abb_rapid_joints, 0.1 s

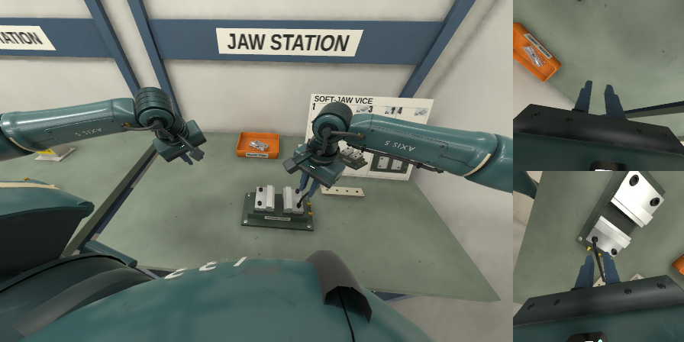R joints 89 16 -92 95 -91 87 -74, 430 -3 142, 0 1 -100, 45 89 1, 18. L joints 81 80 -80 130 -111 83 -76, 405 340 174, 36 11 -93, -76 61 -22, 24. Torso joints 391. Base. Head 20 46. Camera 105 28 520, 65 24 -72, 35 -94 0
T_ROB_R: MoveAbsJ [89.1,16.3,-91.9,95.4,-91.1,87.1,-73.9], vmax, fine, tool0;
T_ROB_R: g_MoveTo 17.8;
T_ROB_L: MoveAbsJ [80.6,80.5,-79.9,130.1,-111.0,82.9,-75.9], vmax, fine, tool0;
T_ROB_L: g_MoveTo 24.1;
Set_torso [391.3];
Set_base [0.0,0.0,0.0];
Set_head [20.2,46.0];

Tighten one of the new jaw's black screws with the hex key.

T_ROB_R: MoveAbsJ [89.5,14.4,-91.5,91.5,-90.5,87.6,-76.0], vmax, fine, tool0;
T_ROB_L: MoveAbsJ [80.6,80.5,-79.9,130.0,-111.0,82.9,-76.0], vmax, fine, tool0;
Set_base [0.0,-0.1,0.0];
